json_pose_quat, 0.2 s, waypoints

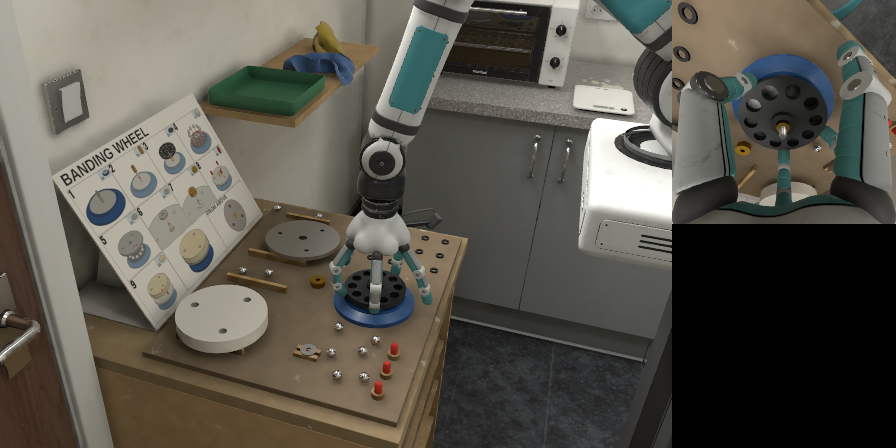R 466 101 901, 0 0 -100, 34 94 0, 102, tips 0 -61 147, 89 -29 145, 34 47 147, -34 47 147, -89 -29 145. Base. Camera 231 990 1562, 28 -81 -51, -94 -34 2
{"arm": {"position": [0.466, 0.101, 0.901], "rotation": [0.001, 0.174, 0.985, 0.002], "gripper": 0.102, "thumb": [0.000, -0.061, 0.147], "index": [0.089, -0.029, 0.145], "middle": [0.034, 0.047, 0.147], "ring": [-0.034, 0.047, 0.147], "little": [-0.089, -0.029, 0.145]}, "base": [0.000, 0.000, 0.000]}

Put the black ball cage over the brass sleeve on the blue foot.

{"arm": {"position": [0.467, 0.102, 0.895], "rotation": [-0.001, 0.180, 0.984, 0.002], "gripper": 0.103, "index": [0.089, -0.029, 0.146], "middle": [0.034, 0.048, 0.147], "ring": [-0.034, 0.048, 0.147], "little": [-0.090, -0.029, 0.145]}, "base": [0.000, 0.001, 0.000]}
